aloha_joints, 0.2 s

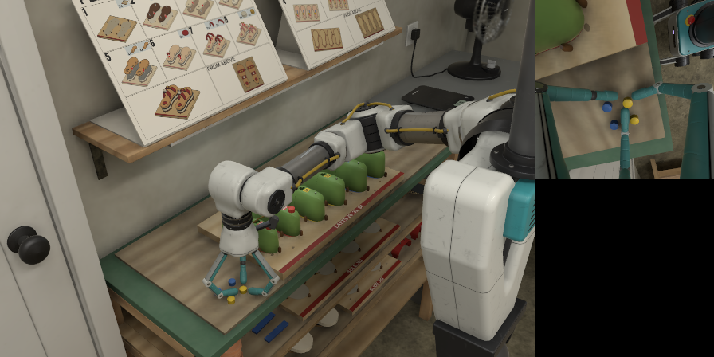R joints 73 18 -89 113 69 -93 -39, 463 71 -14, 1 0 -100, -69 73 -1, 26, tips 0 -19 166, 17 10 167, -17 10 167. Torso joints 319. Base. Camera -148 606 785, 59 -61 -53, -74 -67 -5
[1.269, 0.312, -1.559, 1.973, 1.201, -1.614, -0.678, 0.15, 0.000, -0.019, 0.166, 0.017, 0.010, 0.167, -0.017, 0.010, 0.167, 0.319, 0.000, 0.000, 0.000]

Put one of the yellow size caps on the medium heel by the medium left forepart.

[1.265, 0.311, -1.562, 1.968, 1.200, -1.610, -0.682, 0.11, 0.000, -0.015, 0.167, 0.013, 0.007, 0.167, -0.013, 0.007, 0.167, 0.319, 0.000, 0.000, 0.000]
